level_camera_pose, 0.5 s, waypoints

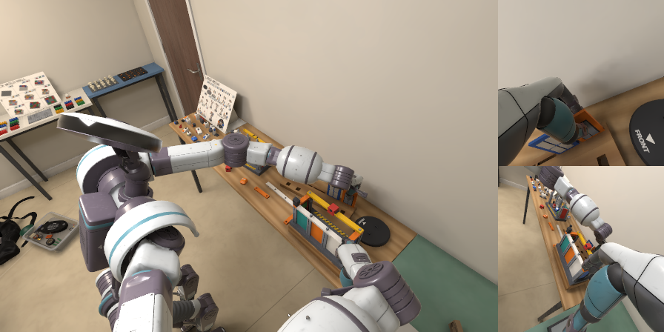R 183 722 295, 0 100 0, 13 0 99, 119, tips 21 -14 152, 30 130 154, 6 130 154. L 372 974 782, 1 100 4, -64 4 -77, 2, tips 22 -47 153, 30 -69 154, 6 -70 155. Camera 1065, -7 68 73, 99 11 0
R546680324500600500513500599119t500500500i500500500m500500500 L593743445501600504436504423002t500500500i500500500m500500500

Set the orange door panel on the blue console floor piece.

L593728446501600504436504423000t501490497i500506498m500503499
